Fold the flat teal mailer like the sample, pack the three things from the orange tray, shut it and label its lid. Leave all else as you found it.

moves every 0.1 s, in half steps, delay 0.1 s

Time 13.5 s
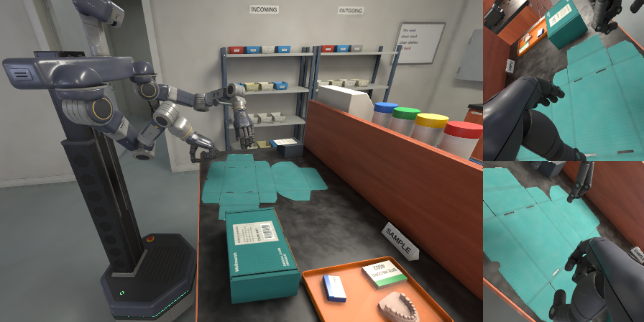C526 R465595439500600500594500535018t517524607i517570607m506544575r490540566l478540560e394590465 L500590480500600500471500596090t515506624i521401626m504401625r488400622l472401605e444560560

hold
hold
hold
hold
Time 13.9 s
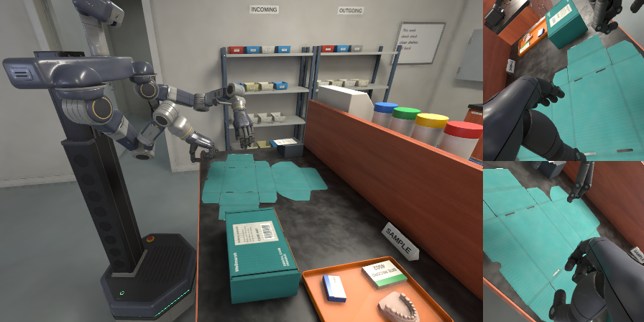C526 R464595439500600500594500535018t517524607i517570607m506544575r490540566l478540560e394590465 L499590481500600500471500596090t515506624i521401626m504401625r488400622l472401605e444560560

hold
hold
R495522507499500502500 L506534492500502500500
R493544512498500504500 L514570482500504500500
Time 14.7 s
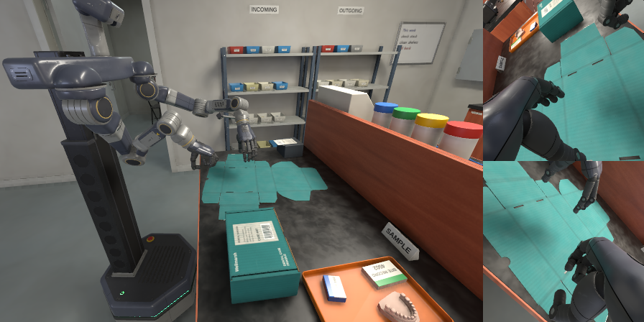C526 R463606442497600499593503536018t517524607i517570607m506544575r490540566l478540560e384595460 L503607477500600500473500596090t515506624i521401626m504401625r488400622l472401605e443568555

R489552515498500504500 L502576494e490532483
R489550515498498504500 L499566497e489528485
R491550516498498504500 L498552499e492522488
R492548514498500504500 L498540499e495514491
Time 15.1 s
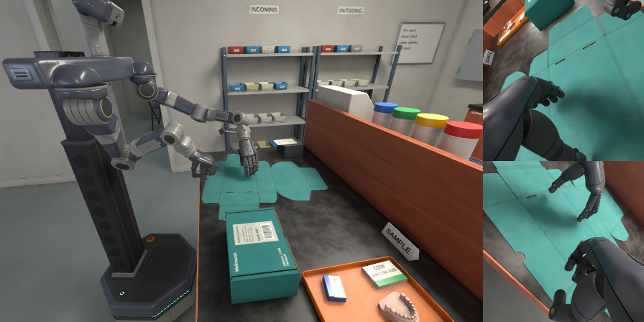C526 R461618446494600498593507537018t517524607i517570607m506544575r490540566l478540560e375597456 L504624476500600500474500597090t515506624i521401626m504401625r488400622l472401605e442574551

R494530508 L497528501
Lm499497501
L498528506
Lt501498501m499496502
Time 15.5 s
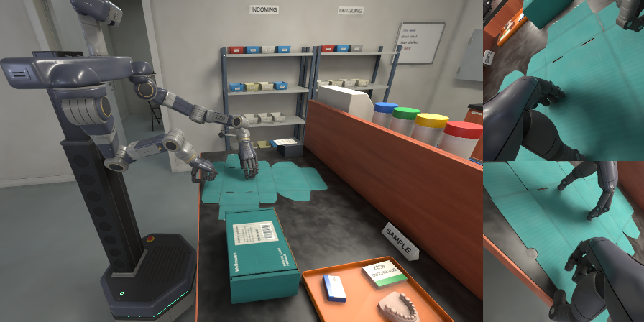C526 R460625448492600497593508536018t517524607i517570607m506544575r490540566l478540560e371597454 L504626475502600499474501597090t515507624i521401626m504403624r488400622l472401605e441575550

Lt500497501m499495502
R500500500
Ri503494503 Lm499494502
Ri503491496 Lm499494502
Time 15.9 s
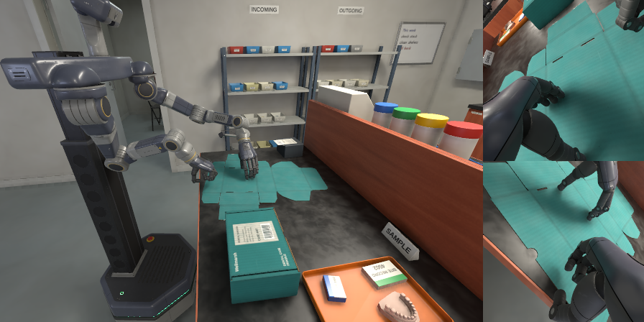C526 R460625448492600497593508536018t517524607i517570607m506544575r490540566l478540560e371597454 L504626475502600499474502597090t515507624i521401626m504403624r488400622l472401605e441575550

Ri503490496 Lt500497500
Ri502490495 Lm499493502
Ri501491494
Ri501492494 Lm498493502
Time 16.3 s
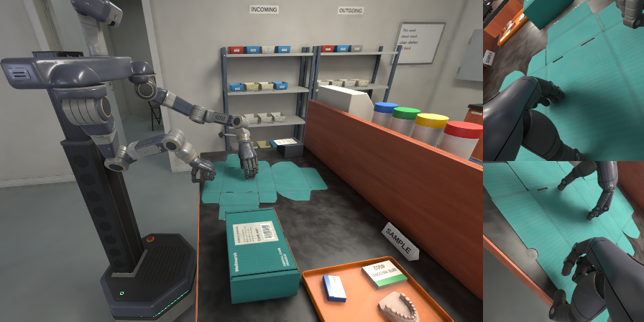C526 R460625448492600497593508536012t517524607i521557604m506544575r490540566l478540560e371597454 L504626475502600499474502597090t515506624i521401626m505402625r488400622l472401605e441575551

Ri500492493
Ri499493493
Ri499493493 Lm498493501
Ri499494493 Lm498492501
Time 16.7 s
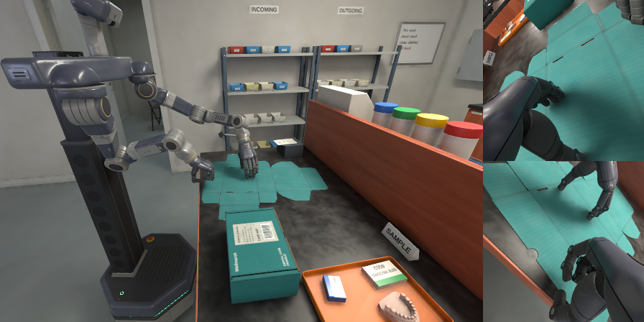C526 R460624448492600497593508537007t517524607i521547594m506544575r490540566l478540560e371597454 L504626476502600498474502597089t515506624i521401626m505402626r488400622l472401605e441576551

Ri499495492
Ri499495492 Lt500498501
Ri500496492
Ri500496492 Lm497491501
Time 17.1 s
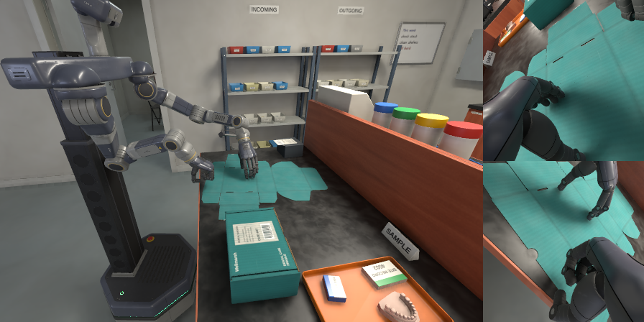C526 R460624448492600497593508537003t517524607i520540584m506544575r490540566l478540560e371597454 L504626476502600498474502597089t515506624i521401626m504402626r488400622l472401605e441576551

Ri500497492
R507502499i500497492 Lm497491500
Ri500498493 Lm497490500
Ri500500494
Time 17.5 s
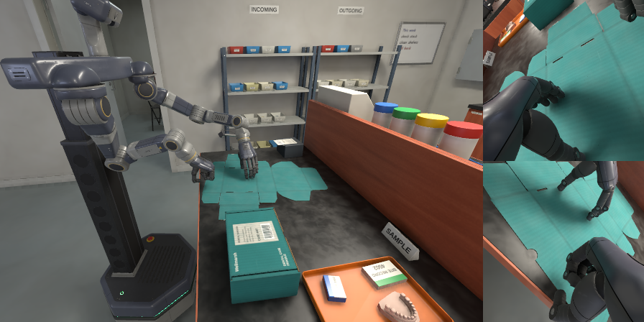C526 R460624448492600497593508537001t517524607i520536574m506544575r490540566l478540560e372597454 L504626476502600498475502597089t515505625i521401626m504402626r488400622l472401605e441576551

Ri500501496
Ri500502497 Lt501498500
R503498499i500502497 Lt501499500m498490500
R503480499i500502497 Lm498489500
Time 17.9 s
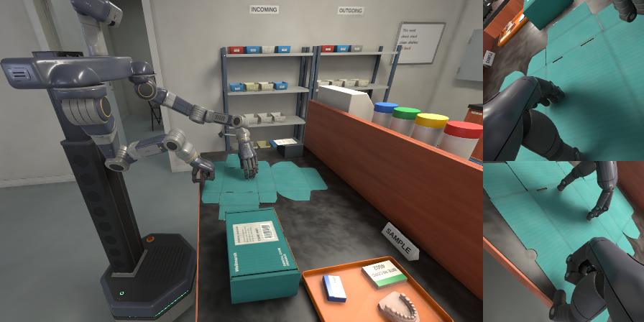C526 R460624448492600497593508537002t517524607i520537569m506544575r490540566l478540560e372597454 L504626476502600498475502597089t515505624i521401626m504402626r488400622l472401605e441575551

R503460499i500502497
R503450499i500503498e528490522
R503454497i500503498e527488524
R503472497
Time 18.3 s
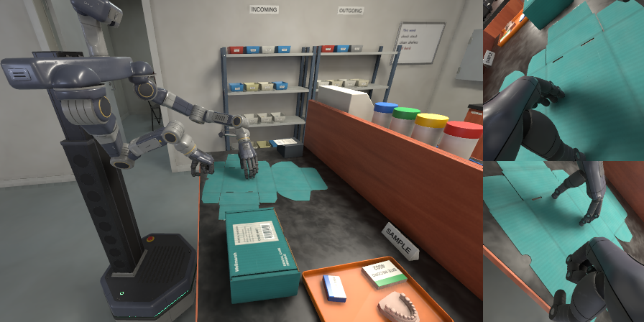C526 R460615448493600497593508536004t517524607i520540565m506544575r490540566l478540560e375596457 L504626476502600499474502597090t515505624i521401626m504400625r488400622l472401605e441576551

Lm498492500
Ri501500499 L497528501
Lm498495500
Lm499497501
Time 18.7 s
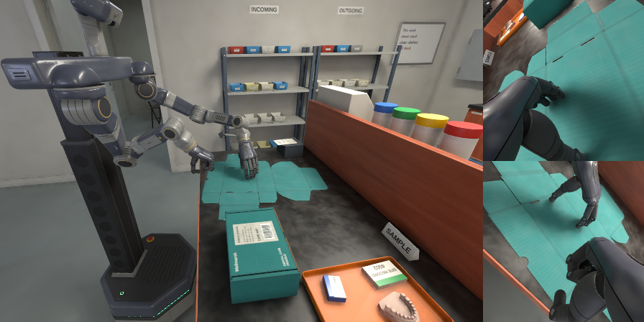C526 R460613448492600497593508536004t517524607i521542563m506544575r490540566l479540560e378595459 L505626475502600499474501597094t515507624i521401626m503395625r488400622l472401605e441575551

Lt500495501i500501500m501500501
R500502500 Lt500491502i500504501m501503501
Lt500489502i500504501m501504501
Rl500499500
Lt500488502m501504501
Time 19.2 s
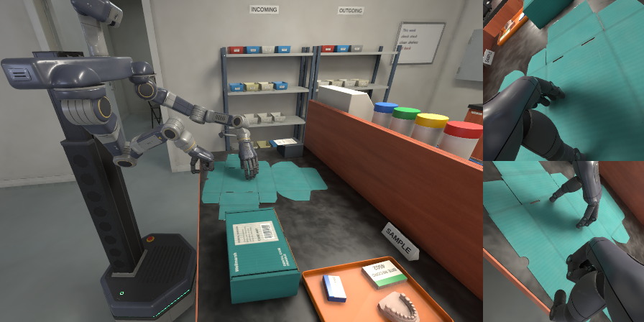C526 R460613448492600497593508536004t517524607i521542563m506544575r490540567l479539560e377595459 L505626475501600499474501597093t516507624i521402626m503395624r488400622l472401605e441575550

Lt500487502i500504501m501505501
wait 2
R502498501500498500500
R503496503498496499500 Lt500486502
R507492505499496497500
R510488506500494496500
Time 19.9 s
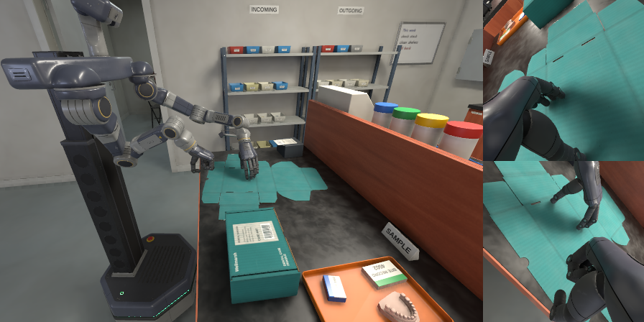C526 R461613449493600496592508538004t517524607i521542563m506544575r490540567l479539560e378595459 L505626475501600499474501597093t516506624i521402626m504395624r488400622l472401605e441575550

R514486508499492493500e509504495
R514482512499490493500e510506491
R514478512497488492500e514506493
R516476513498486490500e516506493
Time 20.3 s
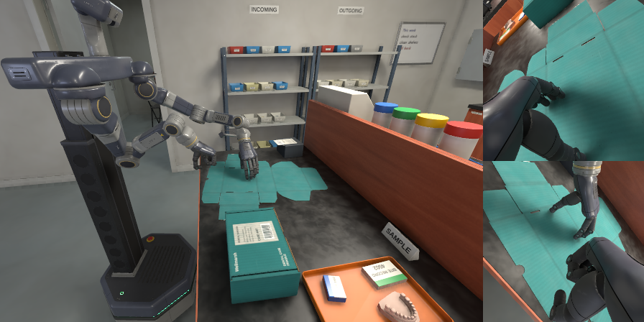C526 R464609451498600495590504544004t517524607i521542563m506544575r490540567l479539560e380596458 L505626475501600499474501597093t516506624i521402626m504395624r488400622l472401605e441575550

R517474516496486488500e518506494
R518470518495484487500e518506492
R518468518494482489500e524508490
R516468519493480486500e524506488
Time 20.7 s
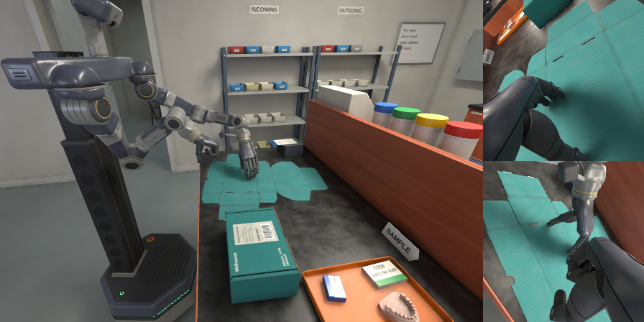C526 R468602455508599491584498555004t517524607i521542563m506544575r490540567l479539560e384597457 L505626475501600499474501597093t516506624i521402626m504395624r488400622l472401605e441575550

R515466521491478485500e522508488
R514464523489478485500e525506487
R512466524487476484500e524508484
R510468524487476484500e525508482
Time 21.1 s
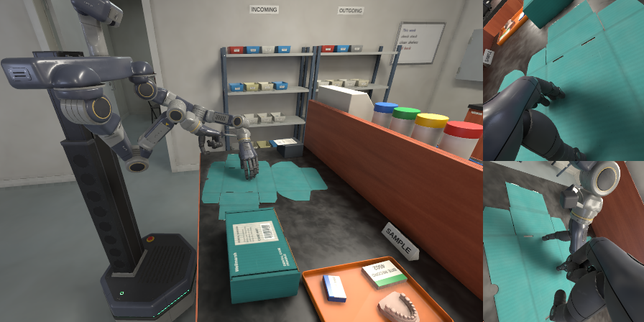C526 R471594460521597486573494568004t517524607i521542563m506544575r490540567l479539560e389598454 L505626475501600499474501597093t516506624i521402626m504395624r488400622l472401605e441575550

R507470525485474485500e527508481
R505472526483472484500e528508479
R500474526481472483500e527508477
R498478525478472485500e528508475
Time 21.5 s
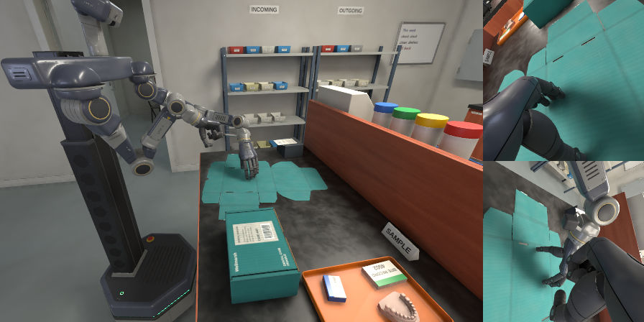C526 R473587466537591479557496582004t517524607i521542563m506544575r490540567l479539560e395600450 L505626475501600499474501597093t516506624i521402626m504395624r488400622l472401605e441575550

R495484524476470486500e526508474
R492490525476468486500e525508471
R488494523473470487500e526508469
R486498523473470487500e526506469
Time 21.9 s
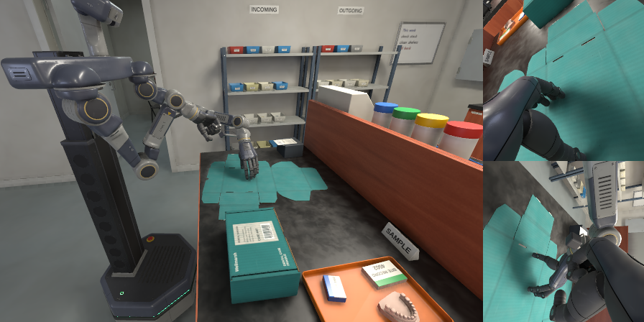C526 R472584471552581473536508593004t517524607i521542563m506544575r490540567l479539560e401602444 L505626475501600499474501597093t516506624i521402626m504395624r488400622l472401605e441575550

R485502520474472489500e524506469
R488506514478476491500e525504467
R492508510483484493500e528504464
R497508503491492496500e531502461
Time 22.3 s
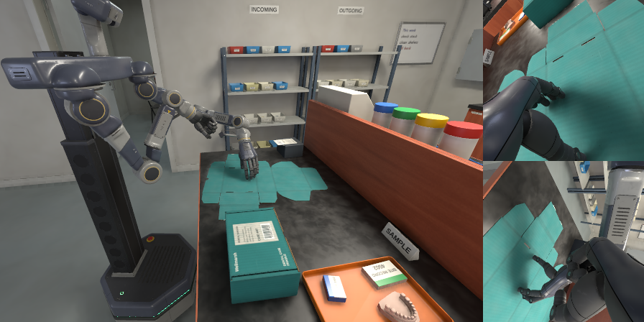C526 R469584475564570470519523595004t517524607i521542563m506544575r490540567l479539560e406603437 L505626475501600499474501597093t516506624i521402626m504395624r488400622l472401605e441575550

R504506495503504499500e533500457
R509506489512514503500e532498453
R513506484519522506500e531496450
R517506479523526507500e528494449
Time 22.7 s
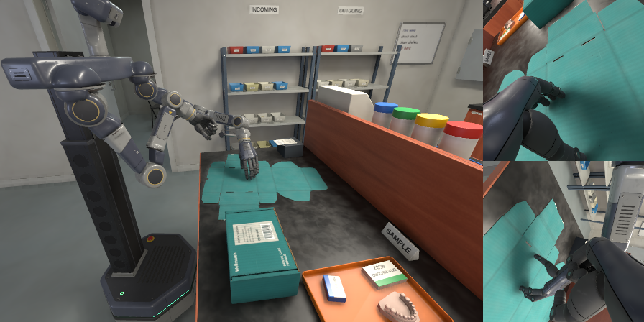C526 R470585474562571468524521595004t517524607i521542563m506544575r490540567l479539560e414603428 L505626475501600499474501597093t516506624i521402626m504395624r488400622l472401605e441575550

R516508476525526508500e523496449
R511512474524526510500e518496447
R509516473521528511500e514494445
R507520473521528513500e510494446
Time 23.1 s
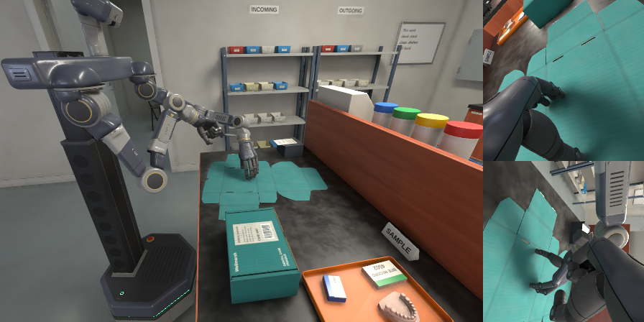C526 R472588469551581470543506590004t517524607i521542563m506544575r490540567l479539560e419602416 L505626475501600499474501597093t516506624i521402626m504395624r488400622l472401605e441575550

R503526473521526513500e505494446
R501528472520526515500e501494446
R497528471519526517500e498494447
R494530472517526516500e495494450
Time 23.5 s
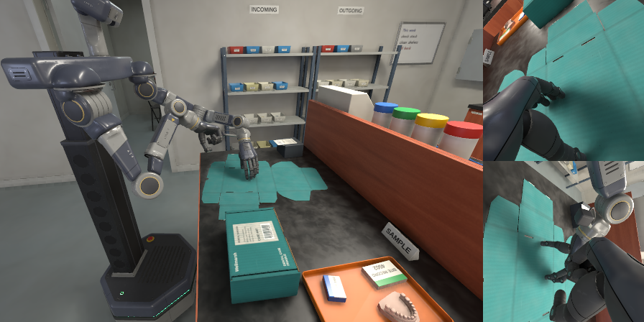C526 R472594463536590474560498580004t517524607i521542563m506544575r490540567l479539560e420600404 L505626475501600499474501597093t516506624i521402626m504395624r488400622l472401605e441575550

R493532471515526515500e491494453
R492532473515524517500e488494456
R489530474515524517500e487494458
R487530475513524516500e486494462
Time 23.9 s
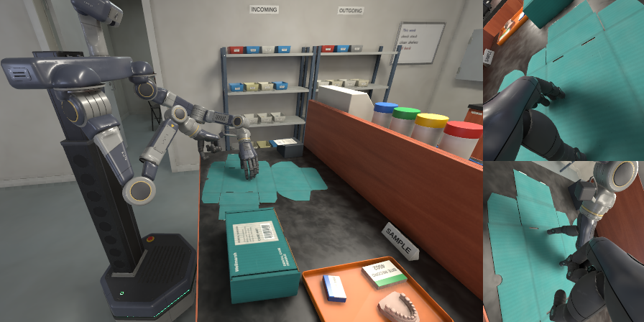C526 R470601457520596480575498566004t517524607i521542563m506544575r490540567l479539560e418599394 L505626475501600499474501597093t516506624i521402626m504395624r488400622l472401605e441575550

R486530477513522516500e484496465
R488528478511520515500e483496467
R487524479510520513500e484494472
R485522483510518513500e485496474
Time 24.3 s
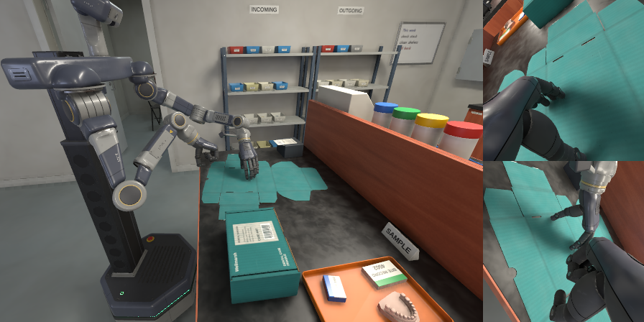C526 R466607452507599487585501553004t517524607i521542563m506544575r490540567l479539560e414598386 L505626475501600499474501597093t516506624i521402626m504395624r488400622l472401605e441575550

R487522484508516512500e485496479
R488518487506514511500e488496482
R489516489507512509500e489496485
R490514492505510509500e490498487
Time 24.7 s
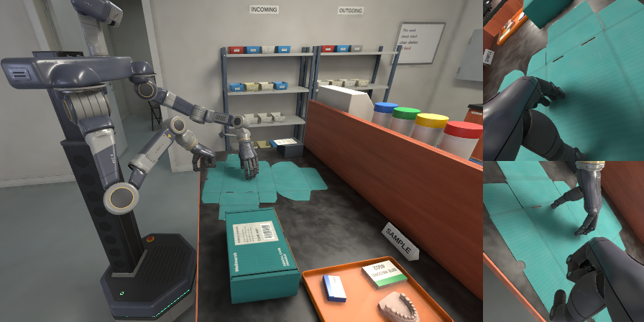C526 R462612450497600493591506542004t517524607i521542563m506544575r490540567l479539560e410597381 L505626475501600499474501597093t516506624i521402626m504395624r488400622l472401605e441575550

R492510492504508506500e493498491
R496506494502506505500e494498493
R497504497
hold
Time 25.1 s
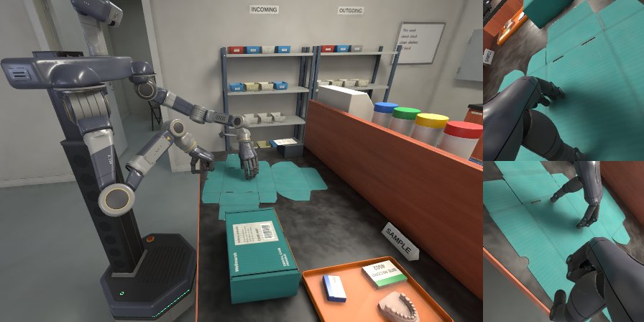C526 R461614448492600497592509537004t517524607i521542563m506544575r490540567l479539560e408596378 L505626475501600499474501597093t516506624i521402626m504395624r488400622l472401605e441575550

hold
R503522499 L495530502
R503546499500502500500
R503554499 L495532502
